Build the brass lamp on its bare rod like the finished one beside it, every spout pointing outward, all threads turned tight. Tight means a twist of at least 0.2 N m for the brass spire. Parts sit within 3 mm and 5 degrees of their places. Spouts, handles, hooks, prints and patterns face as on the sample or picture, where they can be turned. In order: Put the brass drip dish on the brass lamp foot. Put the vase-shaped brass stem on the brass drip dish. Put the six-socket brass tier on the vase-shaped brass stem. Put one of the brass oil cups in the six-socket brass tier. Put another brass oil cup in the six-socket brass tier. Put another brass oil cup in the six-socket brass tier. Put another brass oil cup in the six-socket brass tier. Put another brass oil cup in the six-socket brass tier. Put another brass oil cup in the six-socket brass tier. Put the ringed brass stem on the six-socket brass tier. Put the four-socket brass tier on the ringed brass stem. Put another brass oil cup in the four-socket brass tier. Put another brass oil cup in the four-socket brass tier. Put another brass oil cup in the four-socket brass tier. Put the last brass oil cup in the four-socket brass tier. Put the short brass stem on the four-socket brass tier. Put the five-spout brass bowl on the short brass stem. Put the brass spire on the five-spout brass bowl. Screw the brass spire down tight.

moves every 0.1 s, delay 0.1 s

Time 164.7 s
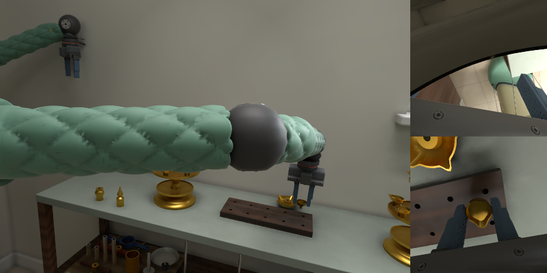C513 R586601469500600500595500468032e523519360 L350517573500600500567500426110e237514554

R444467501
R443469501
R442470502
R442470502
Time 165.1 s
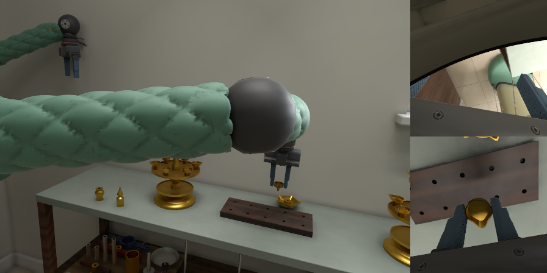C513 R562588471500600500595500468032e522510351 L350516573500600500567500426110e237514554

R443470502500502501500
R442470502500505501500e497484500
R442469501500512501500e496481503
R441469501500520501500e495479505
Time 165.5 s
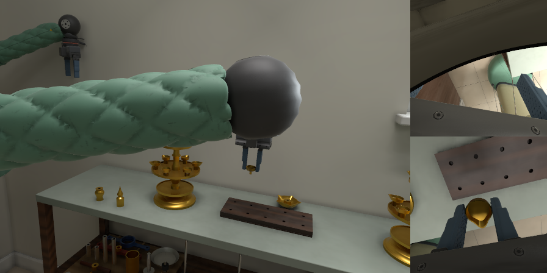C513 R538575472500600500593500463032e520502347 L350516573500600500567500426110e237514554

R442469502500526501500
R442468503500530501500
R443468503500532501500
R444468503500532501500
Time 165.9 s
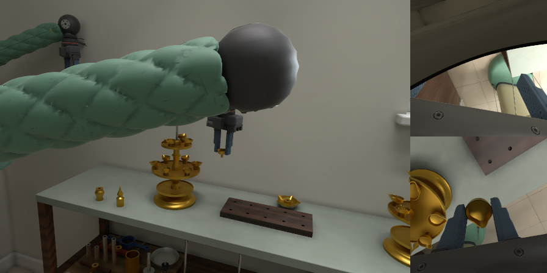C513 R514562474500600501572500430032e518492348 L350517573500600500567500426110e237514554

R444467503500532501500e491473516
R444466503500532501500e489470518
R444464505500532500500e487468522
R445465506500532500500e485469525
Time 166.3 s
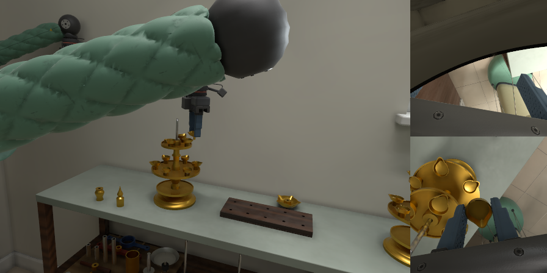C513 R490549477500600501532501405032e513479353 L350516573500600500567500426110e237514554

R445469512500532501500e483468531
R449477520500532501500e481471539
R469499533500530501500e485484548
R490522542500526501500e490499553
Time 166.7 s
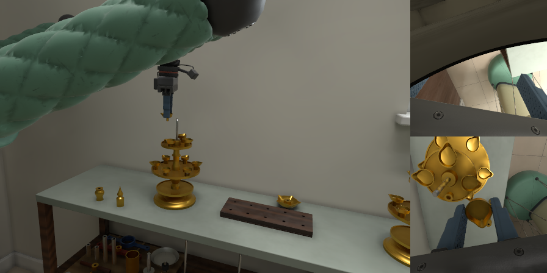C513 R468538484500600501486501401032e506466366 L350517573500600500567500426110e237514554

R504537538500520501500
R508540524501512500500
R506533511501506499500
R501520501
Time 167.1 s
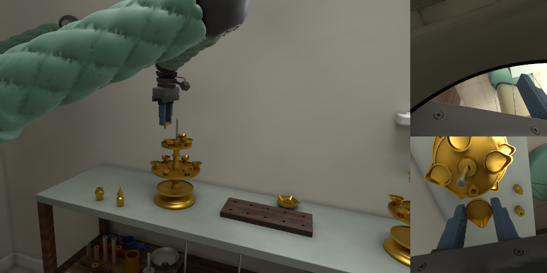C513 R469554499500600500461500408032e505471380 L351517574499600500567500426110e238513554

R499508498
hold
R500499499
hold
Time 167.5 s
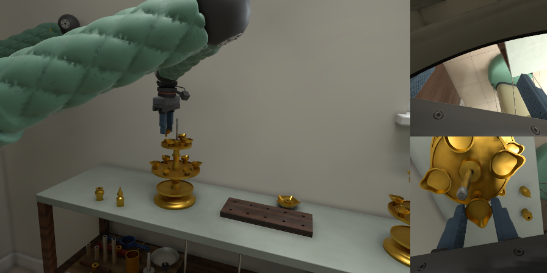C513 R469557499501600500461501408032e506472381 L350516573500600500567500426110e237513554

hold
hold
R501498497
hold
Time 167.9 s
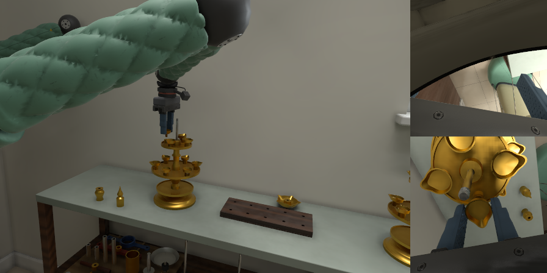C513 R469557499500600500461500408032e506472380 L350517573500600500567500426110e237513554

hold
hold
hold
R500501499
R500503499
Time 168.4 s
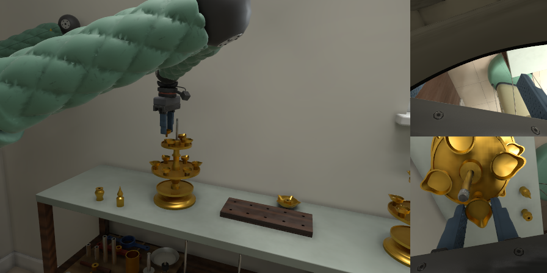C513 R470557499500600500461500408032e506472380 L350517573500600500567500426110e237513554

R500504499500499500500
R500504499
R500504498
R500504498
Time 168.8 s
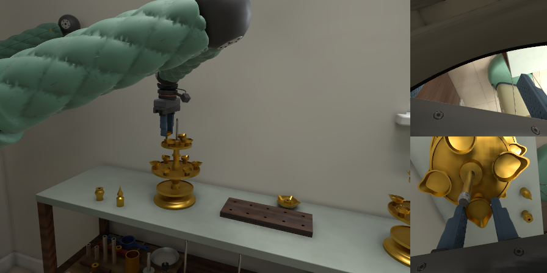C513 R470560499500600500462500408032e506473381 L350517573500600500567500426110e237513554

R500504498
R500504499
R500504499
hold
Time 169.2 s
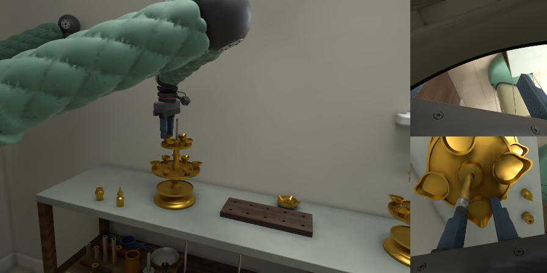C513 R470562499500600500462500408032e507474382 L350516573500600500567500426110e237513554

hold
hold
R500499498501500500510
R500499498501500500509
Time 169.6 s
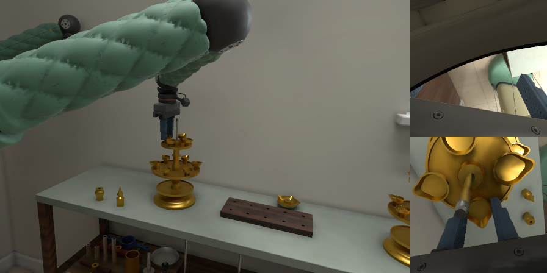C513 R470563499500600501462501408032e507474381 L350517573500600500567500426110e237513554

hold
hold
hold
R500491499
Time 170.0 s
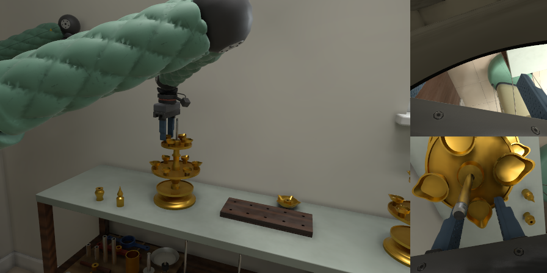C513 R470563499500600501462501408041e507474381 L350517573500600500567500426110e237513554

R500478498500500500508
R491466496500499500500
R476458493500498500500e488480503
R460462489499497500500
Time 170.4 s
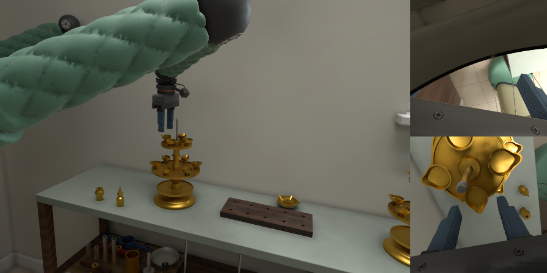C513 R465551498500600501463501407049e504468379 L350517573500600500567500426110e237514554

R448470487500495500500
R442484485500493500500
R440494484500492501500
R445512485500493501500
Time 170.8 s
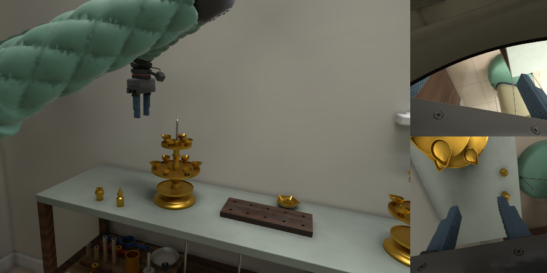C513 R441543493500600501472501404049e499461382 L350516573500600500567500426110e237514554

R453531488500493500500
R461546490500493500500e495512534
R468553491500493501500e497518535
R474555492500493501500e499523535
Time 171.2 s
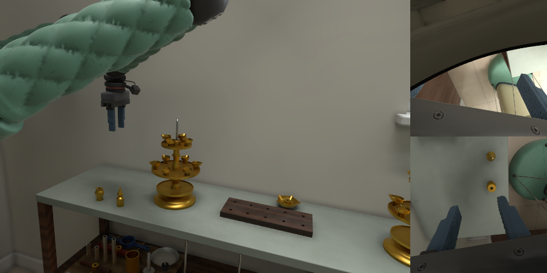C513 R424560489500600501482501402049e497464394 L350517573500600500567500426110e238513554

R476558492500492501500e498527537
R478559493500492500500e497530538
R479558494500493500500e497532538
R483554495500495500500e496531535
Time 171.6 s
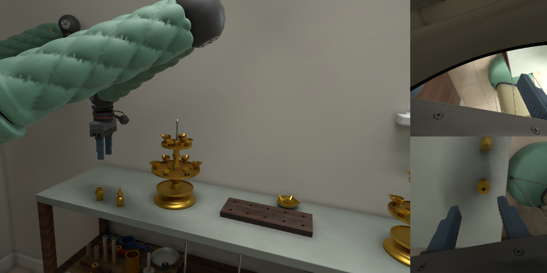C513 R414585487500600500493500400049e496474408 L350517573500600500567500426110e238513554

R487553495500497500500e497531532
R493540497e497525524
R497525498
R499513498
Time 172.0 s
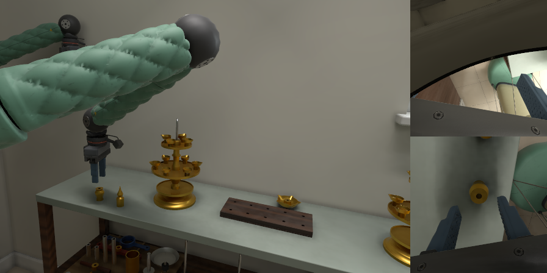C513 R411604486500600500495500400049e495483418 L350517573500600500567500426110e238513554

R500504498
hold
hold
hold
hold
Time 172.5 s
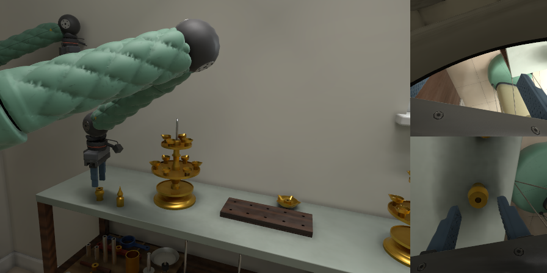C513 R411605486500600500495500400049e495484418 L350517573500600500567500426110e237513554

hold
R500499500
hold
R499499499
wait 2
